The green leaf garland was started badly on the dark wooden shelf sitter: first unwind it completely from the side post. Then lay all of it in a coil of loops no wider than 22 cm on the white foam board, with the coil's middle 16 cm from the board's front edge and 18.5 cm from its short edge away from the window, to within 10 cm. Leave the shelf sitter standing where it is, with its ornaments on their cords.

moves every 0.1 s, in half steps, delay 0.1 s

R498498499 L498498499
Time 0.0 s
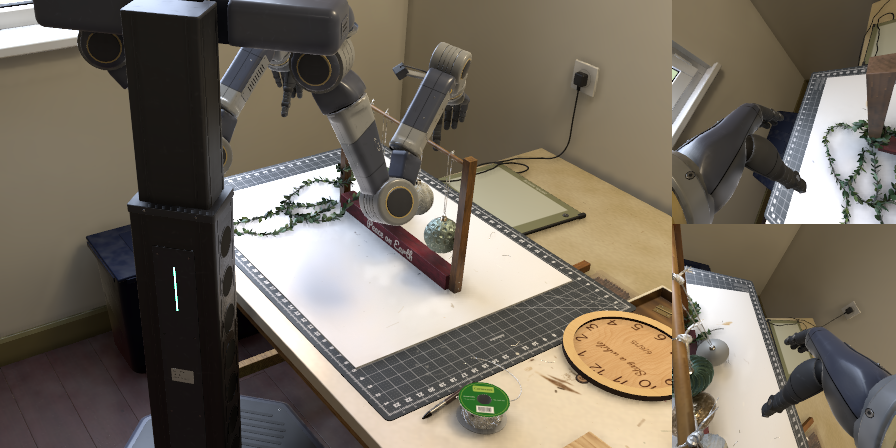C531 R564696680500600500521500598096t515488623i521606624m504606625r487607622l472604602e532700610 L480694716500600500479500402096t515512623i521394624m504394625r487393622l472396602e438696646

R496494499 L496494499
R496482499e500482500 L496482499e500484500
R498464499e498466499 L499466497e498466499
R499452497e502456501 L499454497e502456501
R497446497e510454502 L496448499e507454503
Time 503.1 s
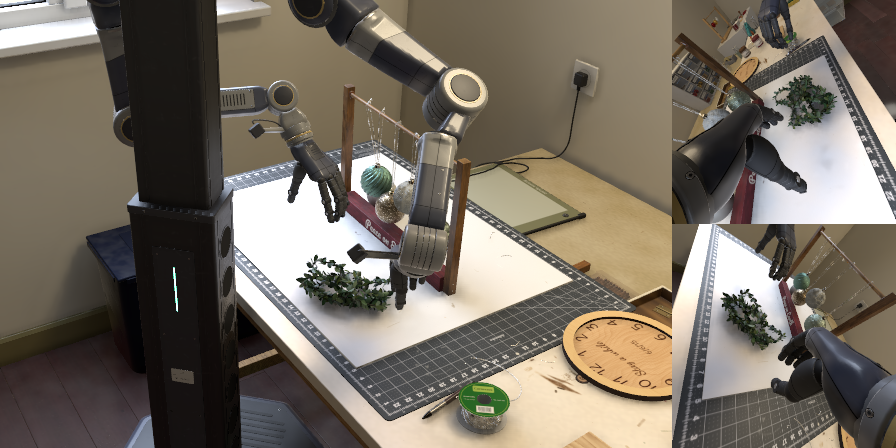C531 R536724566500599514499486599030t515524624i521569625m504569625r488570622l472572609e556642595 L494723641496600494424501565096t515512623i521394624m504394626r487393622l472395602e404679650

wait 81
Rt509505501i501509501m500503501
Rt535521495i502528500m499516505r499510502l500502500
Rt550541480i504553489m499546501r498534500l496512499
Rt542556464i504560475m500566487r496552492l491530492
Rt509561455i503543476m501560478r496560477l489543480
Rt490544465i502520485r497538481l492536479
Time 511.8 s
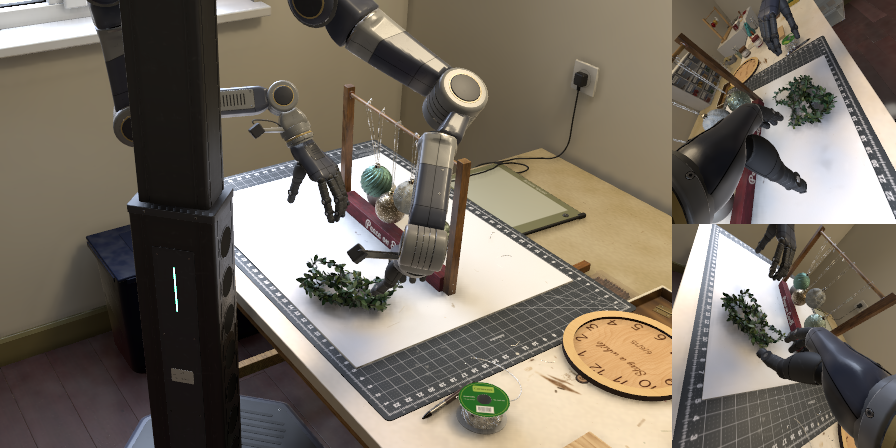C531 R536724566500599514499486599041t566560608i525619617m503613628r486601623l468585608e556642595 L494723641496600494424501565096t515512623i521394624m504394626r487393622l472395602e404679650

Rt491521482i501508492r499517488
Rt492508493i501505494m500508491r499509491l499508492
Rt496503498m500506493
R495502502502500501500t496502500l500502498
R479512522506498500500m500502498
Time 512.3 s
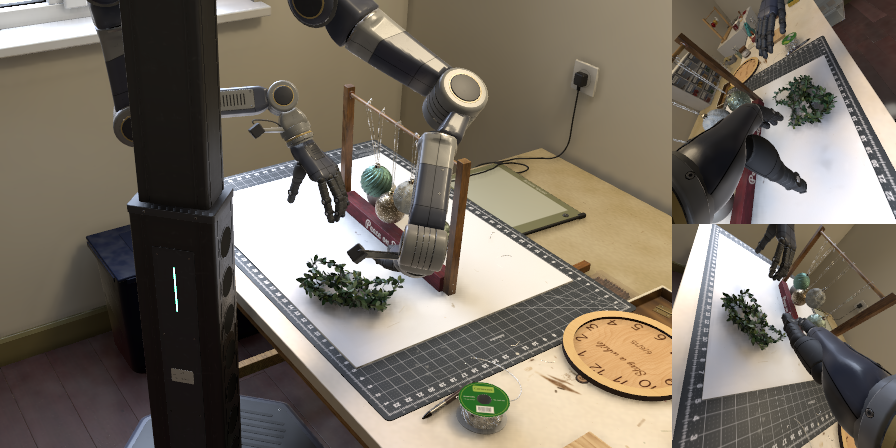C531 R536724566500599514499486599028t558603573i527643597m505651604r482643599l460622586e556642595 L494723641496600494424501565096t515512623i521394624m504394626r487393622l472395602e404679650

R460524542510494502500
R448530555513494501500
R444532560514494501500e481536521
R444532560514494501500e479540522
R445534558514494501500e481528510
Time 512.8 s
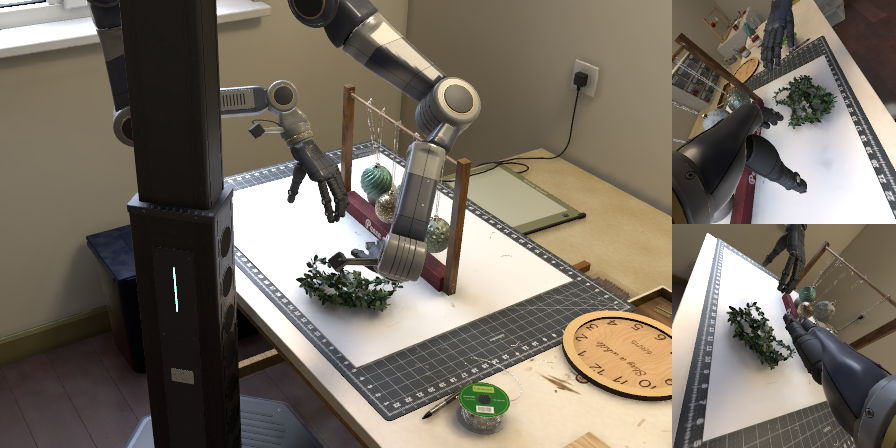C531 R525731577498597524495476597029t556604574i527643596m505653602r482645597l460623585e553648599 L494722641496600494424501565096t515512623i521394624m504394626r487393622l472395602e404679650

R445534558517492500500e484516498
R445532558517492500500e485512490 L500500500
R445532558514494501500e482520497
R445534558514494501500
R455538549512494503500
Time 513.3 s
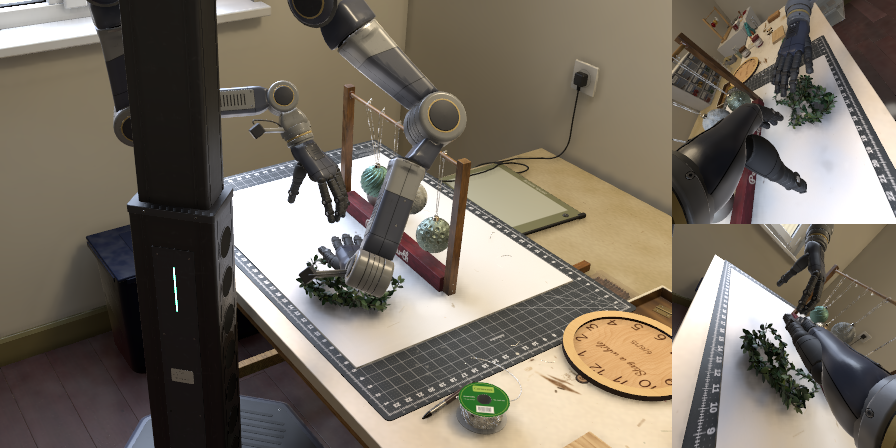C531 R510740594495593537489462592029t556604574i527643596m505653602r482645597l460623585e548654599 L495723641496600494424501565096t515512623i521394624m504394626r487393622l472395602e404679650

R468542537508496501500
R481546521
R493548508502500501500
R499540502
R500530500
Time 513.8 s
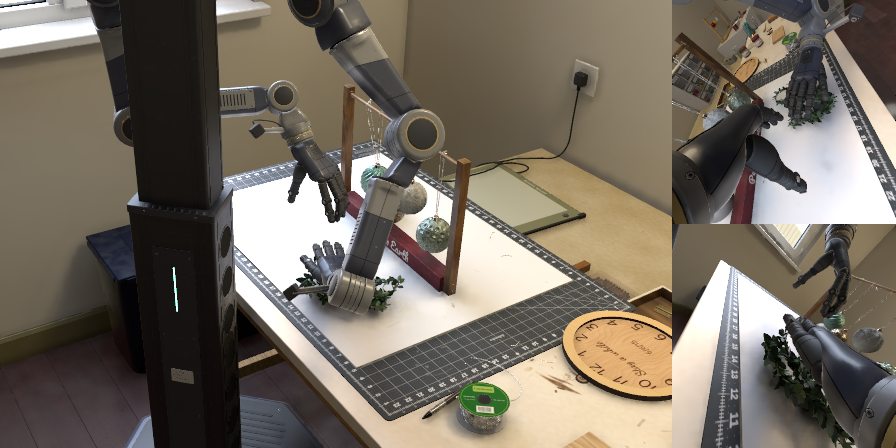C531 R503752603493590544486456589029t556604574i527643596m505653602r482645597l460623585e539662599 L495723641496600494424501565096t515512623i521394624m504394626r487393622l472395602e404679650

R498526499e475514497
R497524501
R497522501
R498524499
R499524497
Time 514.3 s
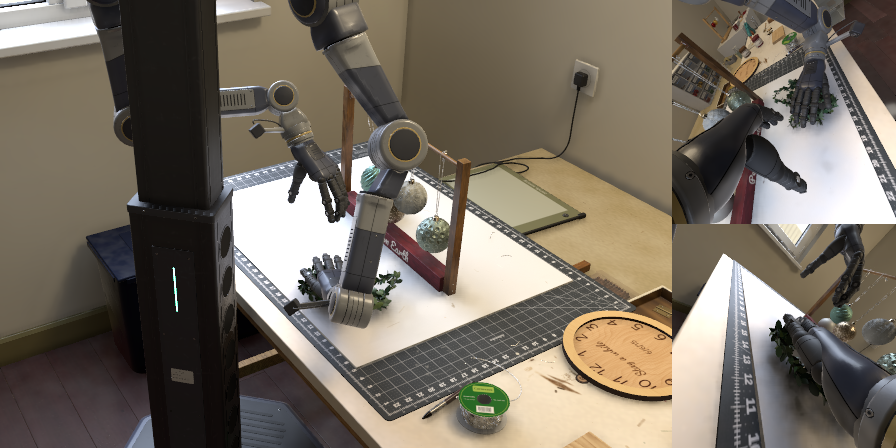C531 R503760604493590544487456589029t556604574i527643596m505653602r482645597l460623585e532665597 L495723641496600494424501565096t515512623i521394624m504394626r487393622l472395602e404679650

R498522499
R498512499
R500504500
hold
hold
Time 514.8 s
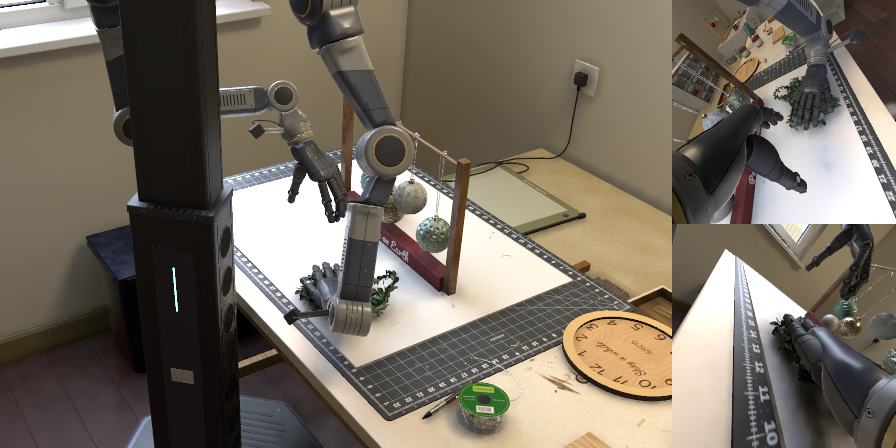C531 R503764603493590544487456589029t556604574i527644596m505653602r482645597l460623585e527667594 L495723641496600494424501565096t515512623i521394624m504394626r487393622l472395602e404679650

Rt499500500i500500501
hold
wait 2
Rt501500500i499500500
hold
Ri500500499
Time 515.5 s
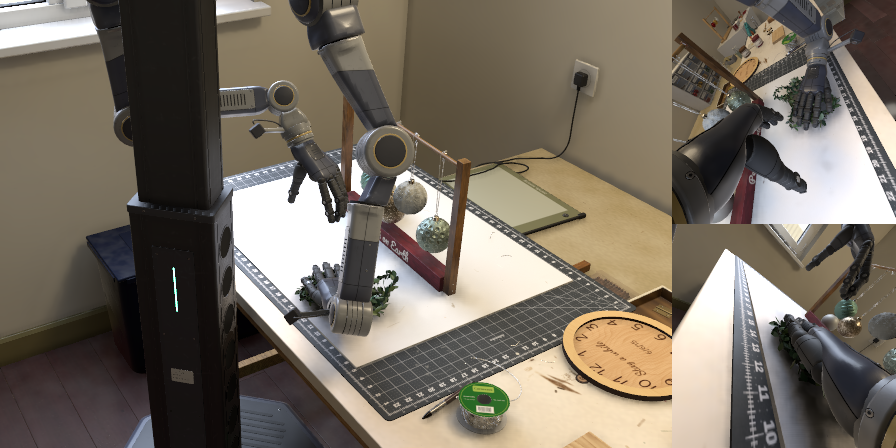C531 R503764603493590544487456589029t555604574i527644597m505653602r482645597l460623585e527667595 L495723641496600494424501565096t515512623i521394624m504394626r487393622l472395602e404679650

hold
Ri500499501
Rt499500500i500499501
hold
Ri500499501
hold
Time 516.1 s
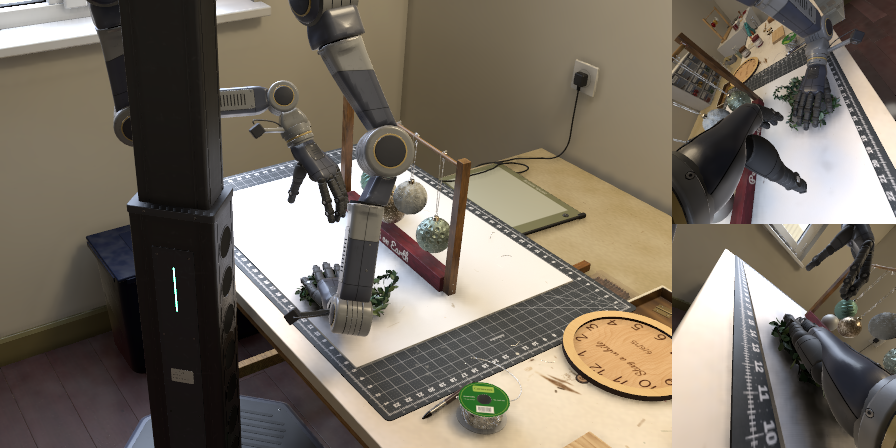C531 R503764603493590543487456589029t555604574i527643597m505653602r482645597l460623585e527667595 L495723641496600494424501565096t515512623i521394624m504394626r487393622l472395602e404679650

hold
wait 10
R497506501
R497510501
hold
Rt501500500
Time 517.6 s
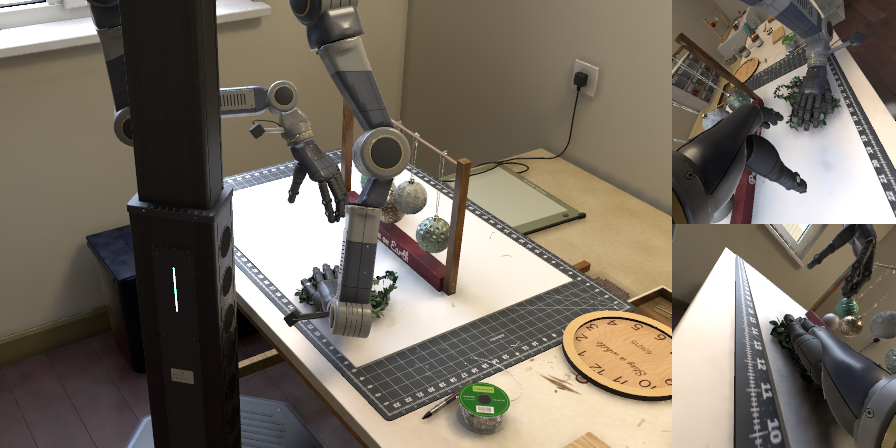C531 R503765604493590544487456589029t555604574i527643597m505653602r482645597l460623585e525667594 L495723641496600494424501565096t515512623i521394624m504394626r487393622l472395602e404679650

R498490499
R498478499
R498472499
R500472500
R498472499e528492517
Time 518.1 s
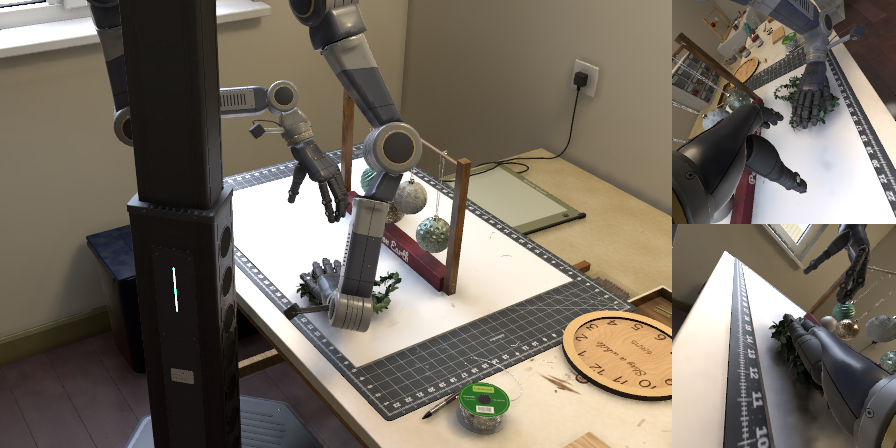C531 R503762603493590543487456589029t556604574i527643597m505653602r482645597l460623585e530666596 L495723641496600494424501565096t515512623i521394624m504394626r487393622l472395602e404679650

R497472501e525494518
R498472499i500501500
R500470500
R500472500
R498472499
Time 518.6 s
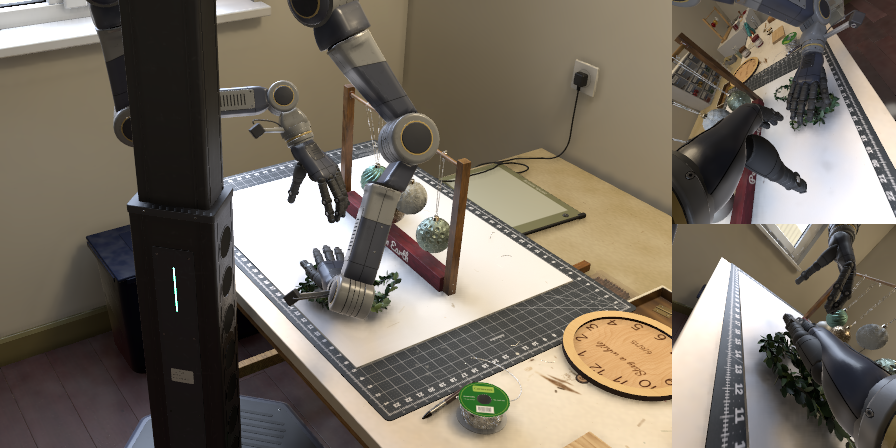C531 R503753603493590543486456589029t556604574i527644597m505653602r482645597l460623585e538663599 L495723641496600494424501565096t515512623i521394624m504394626r487393622l472395602e404679650

R497472501
R497474501
R498484499
R498494499
hold
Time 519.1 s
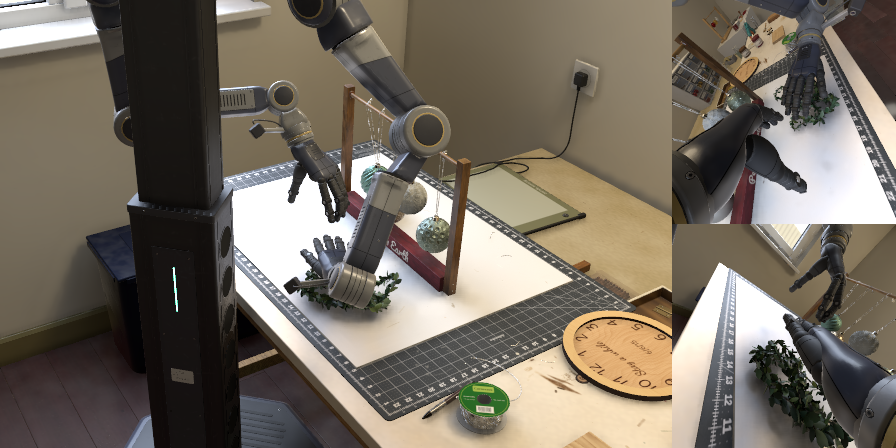C531 R503747603493590543487456589029t556604574i527644597m505653602r482645597l460623585e543660601 L495723641496600494424501565096t515512623i521394624m504394626r487393622l472395602e404679650

hold
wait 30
R510484487496502499500e509492504
R520468471493504497500e522480500
R525462465492504499500e526474495
R526464461492504499500e524474492
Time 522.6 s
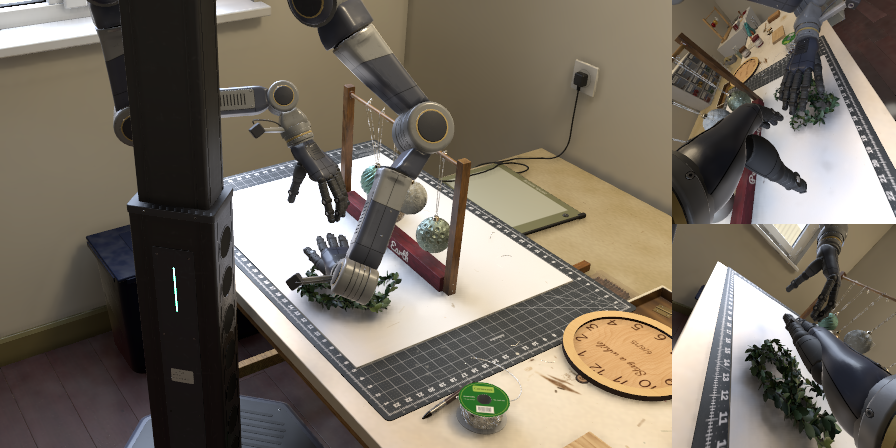C531 R505744600494591541488459590029t556604574i527644597m505653602r482645597l460623585e545658601 L495723641496600494424501565096t515512623i521394624m504394626r487393622l472395602e404679650

R534464453490506498500e526470489
R542466448487506499500e525468486
R546466443486506499500e523466485
R549468442486506499500
R551468443487506499500
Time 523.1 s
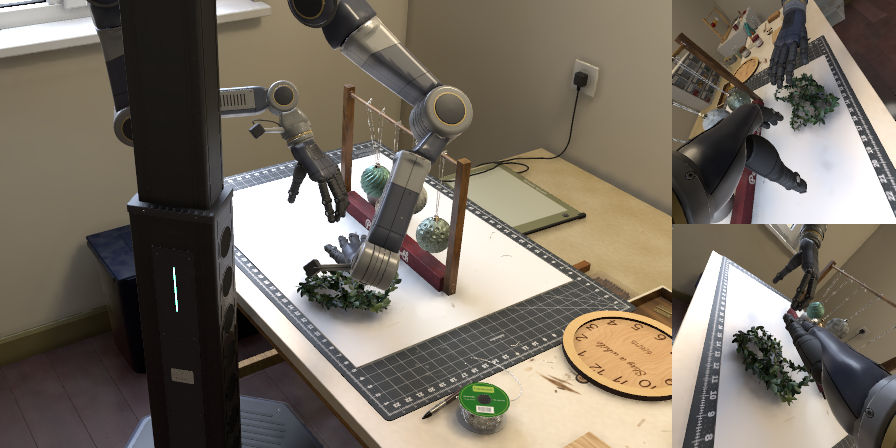C531 R516734586497595531492469595029t556604574i527644597m505653602r482645597l460623585e552650598 L495723641496600494424501565096t515512623i521394624m504394626r487393622l472395602e404679650

R551468441487506499500
R550468440486506499500e514468486
R549468442486504499500e511472487
R543472452487504499500
R532480463490504498500
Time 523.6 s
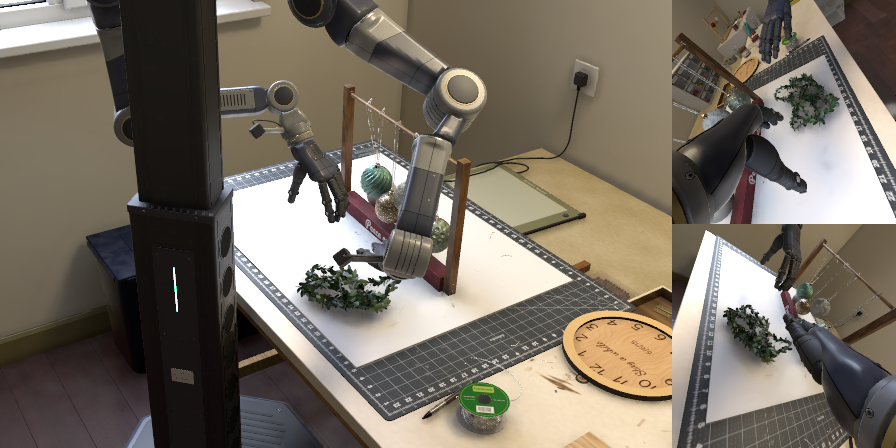C531 R529726571499598520497480598029t556604574i527644597m505653602r482645597l460623585e556640593 L495723641496600494424501565096t515512623i521394624m504394626r487393622l472395602e404679650

R515488478
hold
hold
hold
hold
hold
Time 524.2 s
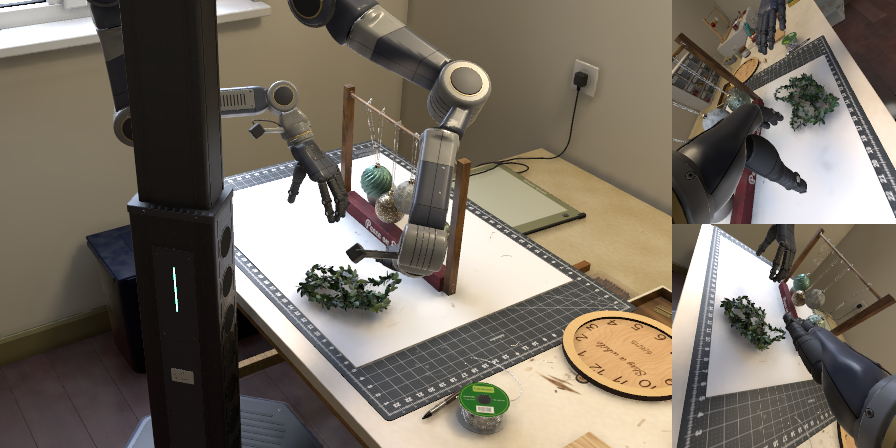C531 R535723564500599514499486599029t556604574i527644597m505653602r482645597l460623585e557637591 L495723641496600494424501565096t515512623i521394624m504394626r487393622l472395602e404679650

hold
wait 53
R491516522506502500500
R485530544511506500500
R482536551513506499500
R481538553515506500500e484532507
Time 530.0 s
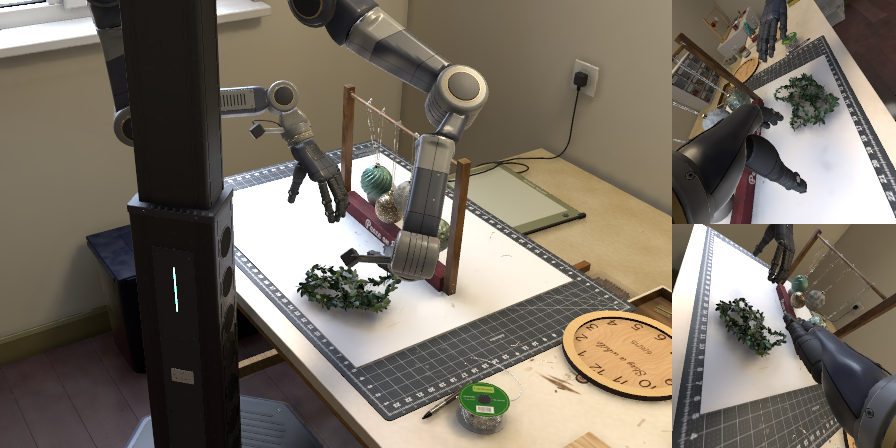C531 R533727570500598520501480598029t556604574i527644597m505653602r482645597l460623585e556639591 L495723641496600494424501565096t515512623i521394624m504394626r487393622l472395602e404679650

R481538555515506500500e482534508
R481538553516506498500e479530505
R483538554516508498500e478530502
R482540551513508499500
R487542538511504500500
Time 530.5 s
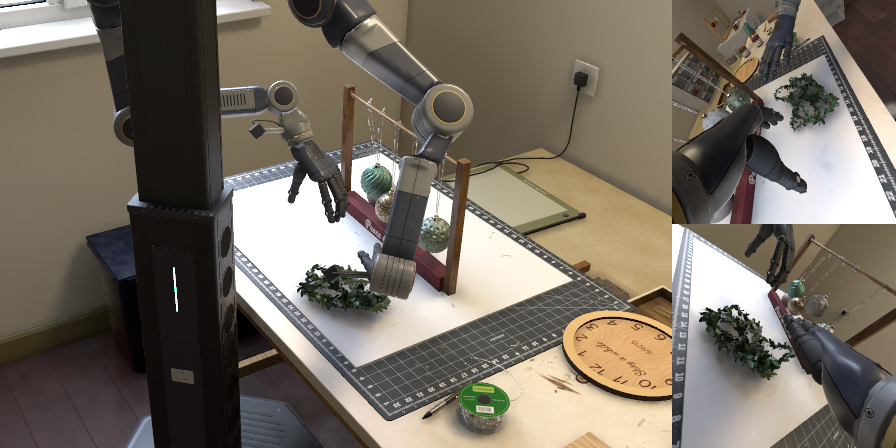C531 R529737585502595533507467594029t556604574i527644597m505653602r482645597l460623585e551648593 L495723641496600494424501565096t515512623i521394624m504394626r487393622l472395602e404679650

R494544526506502500500
R498546516
R498546510
R498540506
R499532504
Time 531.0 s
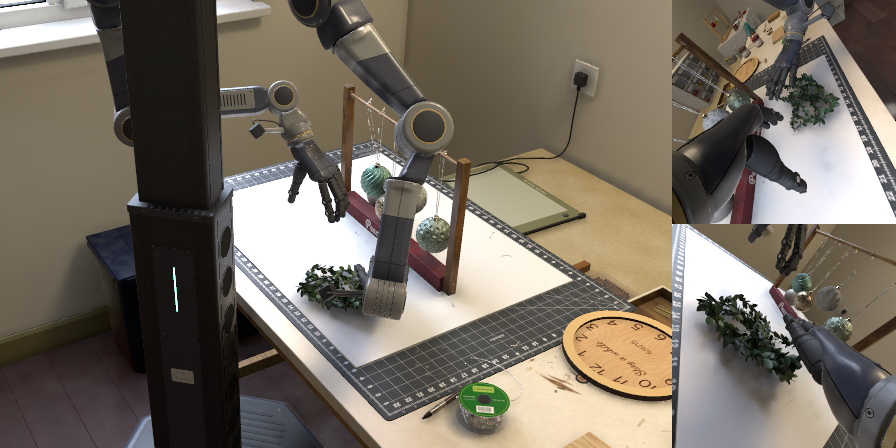C531 R528750592503593537509462592029t556604574i527644597m505653602r482645597l460623585e543655592 L495723641496600494424501565096t515512623i521394624m504394626r487393622l472395602e404679650

R500526500
R498524499
R498524499
R498524499
R498524499
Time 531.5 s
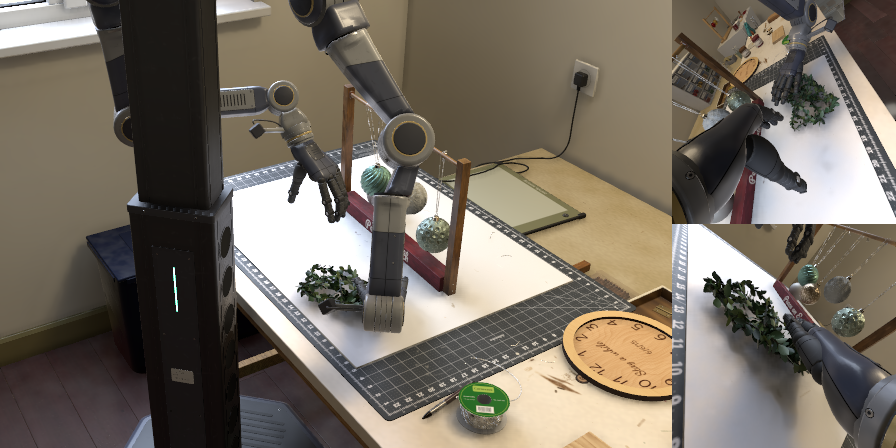C531 R528759592503593537509463592029t556604574i527644597m505653602r482645597l460623585e536659589 L495723641496600494424501565096t515512623i521394624m504394626r487393622l472395602e404679650

R497524501
R498524499
R498520499
R498512499
R498502499t499500500
